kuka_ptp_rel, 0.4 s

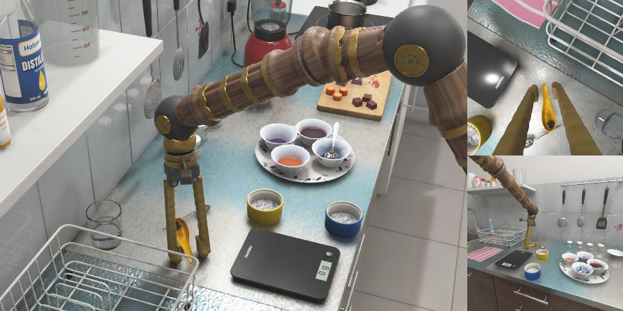R joints -35 35 91 9 64 36, 701 525 883, -22 2 -98, 12 99 0, 40. Camera -357 951 1951, 73 -37 -58, -44 -90 2

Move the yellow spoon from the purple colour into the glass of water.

PTP_REL {A1 -0.02, A2 -0.15, A3 0.21, A4 0.00, A5 -0.46, A6 0.01}
GRIP(0.0)
